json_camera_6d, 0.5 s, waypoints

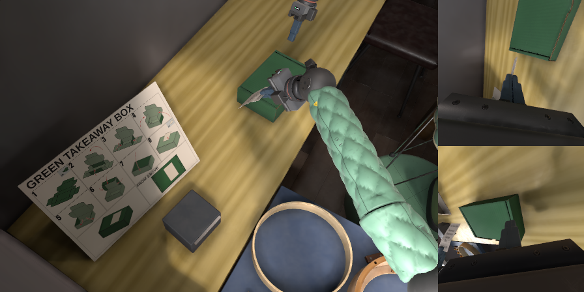R 257 -383 1236, -26 77 59, 56 -38 74, 0. L 138 -157 1038, -49 -5 87, 55 76 35, 0. Camera 976, 0 -54 -84
{"right": {"position": [0.257, -0.383, 1.236], "rotation": [-0.785, -0.522, 0.333, 0.562, -0.375, 0.737], "gripper": 0.000}, "left": {"position": [0.138, -0.157, 1.038], "rotation": [0.673, -0.652, 0.348, 0.550, 0.756, 0.355], "gripper": 0.000}}

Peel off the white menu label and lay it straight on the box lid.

{"right": {"position": [0.257, -0.383, 1.237], "rotation": [-0.785, -0.523, 0.333, 0.562, -0.374, 0.738], "gripper": 0.000}, "left": {"position": [0.222, -0.299, 1.131], "rotation": [0.666, -0.661, 0.346, 0.556, 0.749, 0.362], "gripper": 0.000}}
